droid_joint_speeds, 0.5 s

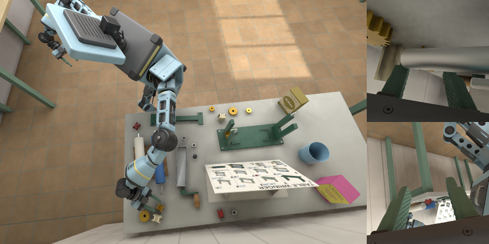R joints 62 107 -66 99 -29 79 -121, 279 -485 935, -5 77 -64, -100 -7 0, 49. L joints 116 47 -115 59 -123 91 -61, 571 612 908, -14 76 -63, -98 -18 0, 44. Torso joints 419. Base. Camera 423 708 1962, -27 -26 -93, -65 76 -2

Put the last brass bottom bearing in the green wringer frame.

[0.00, 0.00, 0.00, 0.00, 0.00, 0.00, 0.00, 0.56, -0.05, 0.00, 0.00, -0.08, 0.00, -0.07, -0.03, 0.96, 0.000, 0.000, 0.000, 0.000]
